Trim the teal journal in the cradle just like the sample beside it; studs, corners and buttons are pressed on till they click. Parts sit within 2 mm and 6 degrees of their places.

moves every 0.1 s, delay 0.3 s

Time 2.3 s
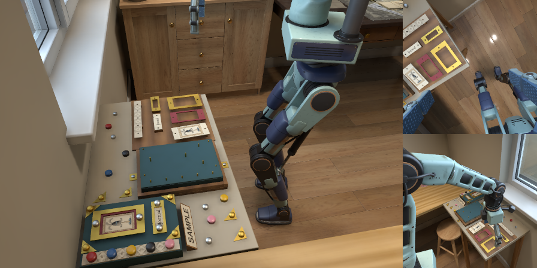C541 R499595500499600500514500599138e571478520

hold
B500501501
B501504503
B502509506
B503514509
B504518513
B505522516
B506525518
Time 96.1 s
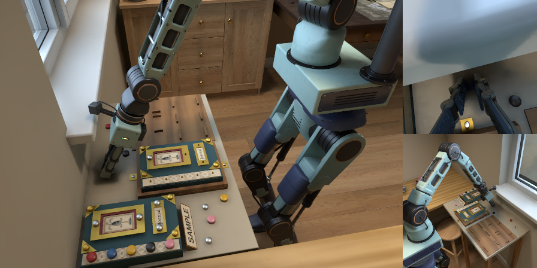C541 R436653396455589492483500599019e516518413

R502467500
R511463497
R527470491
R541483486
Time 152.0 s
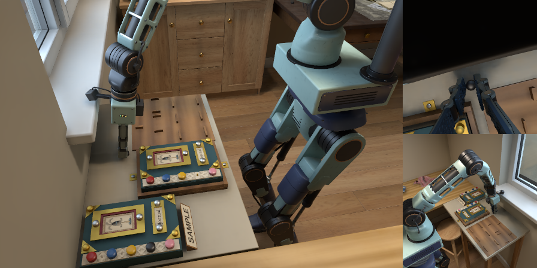C541 R443653416482598497483500599019e503519453

R500496500
R500490500
R502478499
R503464498
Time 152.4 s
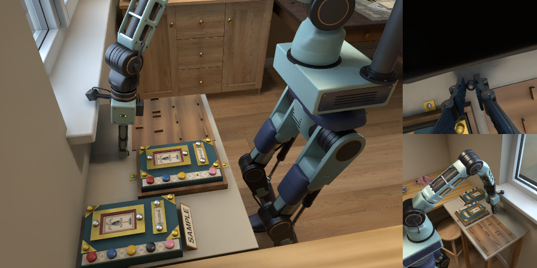C541 R443653416482598497483500599019e503519453

R513461492e520473502
R530472483e522472491
R543486476e521475483
R548494473e520478478
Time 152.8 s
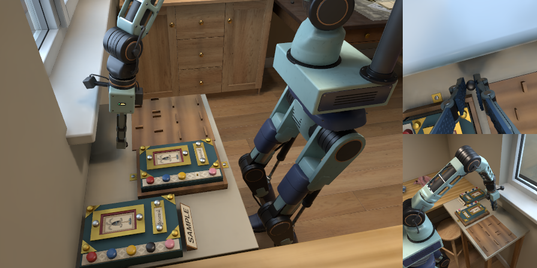C541 R444641415482598497483500599019e507513455

R549500474e519483476
R549501473e519485475
R548500473e520487475
R548500473e520488475
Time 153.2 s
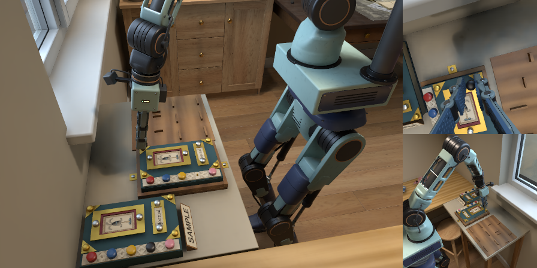C541 R463635405482598497483500599019e516502449

R548501473e520491475
R545503475e518493475
R535507481e513498478
R520510488e505502484
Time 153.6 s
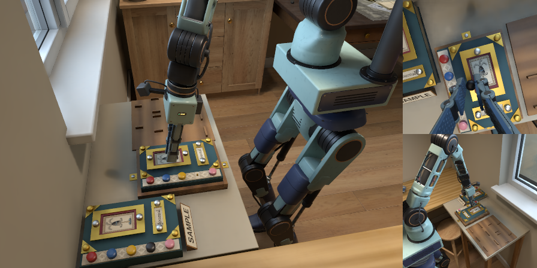C541 R484636393482598497483500599019e525496437

R509509495e500504491
Re499502497
R500501500
hold
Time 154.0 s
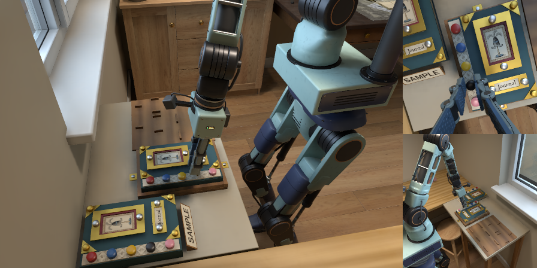C541 R496639385482598497483500599019e531495427

hold
R499502500
R499504500
R500507500
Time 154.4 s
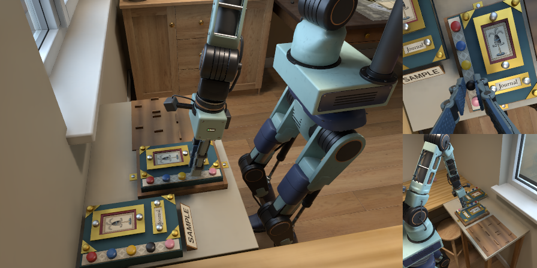C541 R497639385482598497483500599019e530495426

R500508500
R500508500
R499508500
R499512500
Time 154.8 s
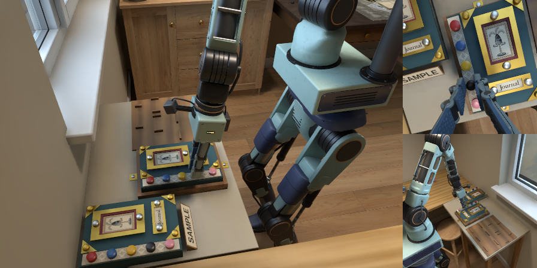C541 R496642385483598497483500599019e530496425

R499516500
R499517500
hold
hold
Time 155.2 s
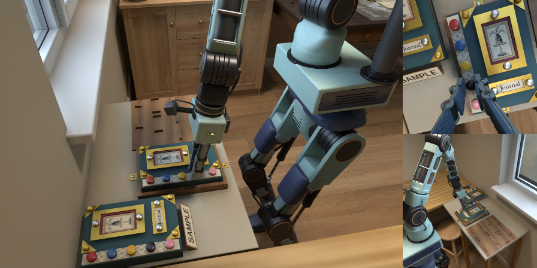C541 R496642385482598497483500599019e529497424

R499509500
R500503500500500499510
R500501500500500500509
hold
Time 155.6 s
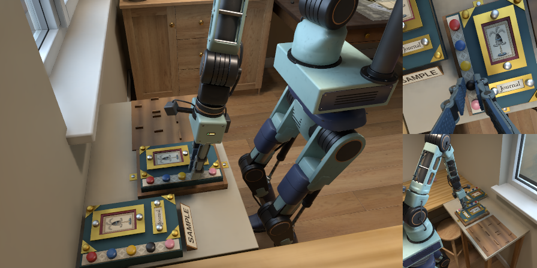C541 R496642385482598497483500599018e529497424

hold
R500498500
R500494500
R500488500
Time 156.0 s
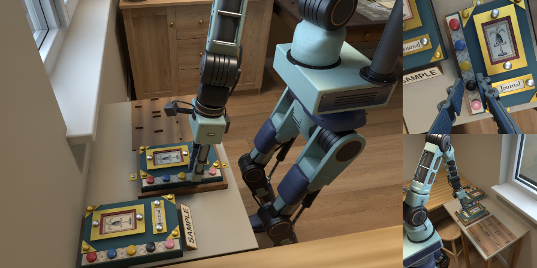C541 R496643385482598497483500599028e529497425

R500476500e509487516
R500466501e514482523
R501459505e518479528
R503458512500500498540e521479531
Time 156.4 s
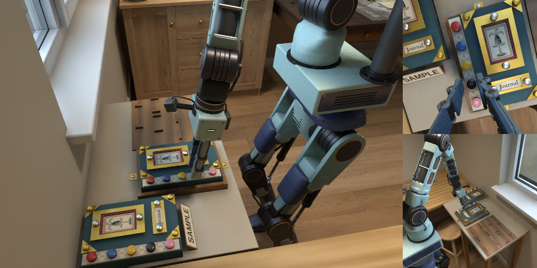C541 R496639385482598497483500599028e530495426

R506470526501499494540
R510485539502499490540
R511496542502500489535e495499537
R510500538502500490500e490503536
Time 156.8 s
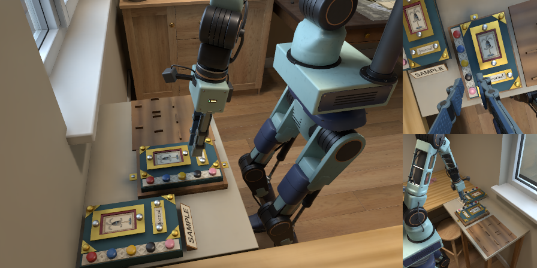C541 R497623388483598497483500599028e538487438

R507503528501500493500e491504525
R504504516e495503513
R502503506501500499500
hold
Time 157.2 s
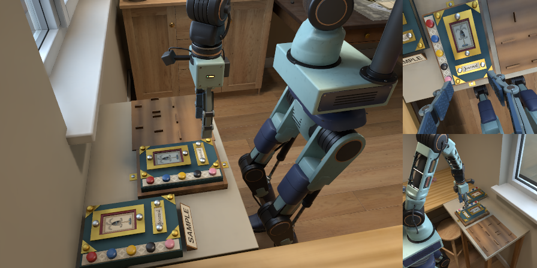C541 R502619406498600499482500598070e539485453

hold
hold
hold
hold
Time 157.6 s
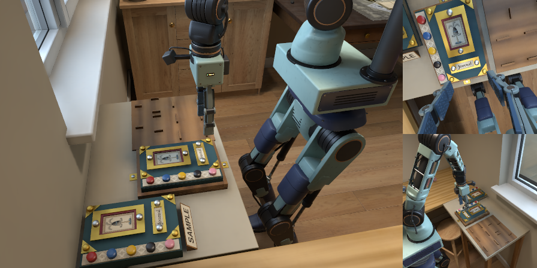C541 R503620408499600500482500598070e538485457

hold
hold
hold
hold
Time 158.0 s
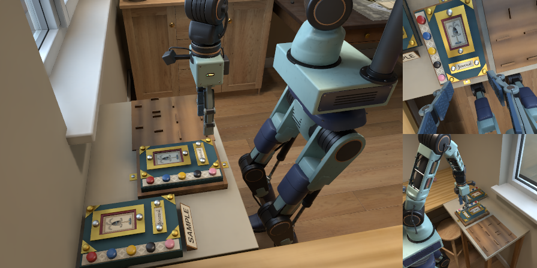C541 R503620408499600500482500598070e538485456

hold
hold
hold
hold
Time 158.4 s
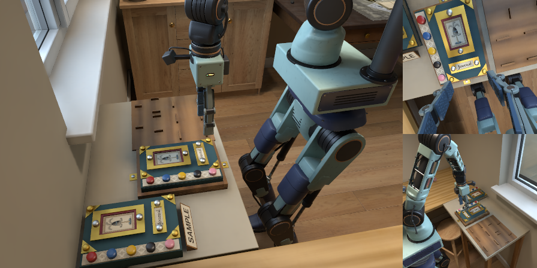C541 R503620408499600500482500598070e538485456

done
